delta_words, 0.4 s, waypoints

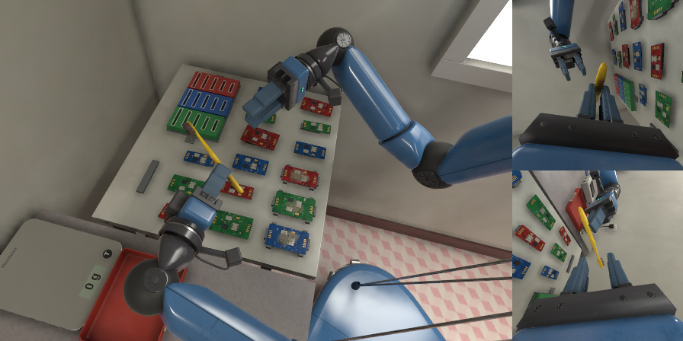R 21 450 418, -73 26 -63, -12 -96 -26, 36. L -37 497 309, 36 13 92, -39 92 2, 12. Base. Camera 653, 5 84 54, 100 -6 0

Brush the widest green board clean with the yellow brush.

R left 18 down 6 near 15 tipaway 0 L right 43 up 14 near 17 tipaway 7 cw 3 tipright 22 close 12 B500500500
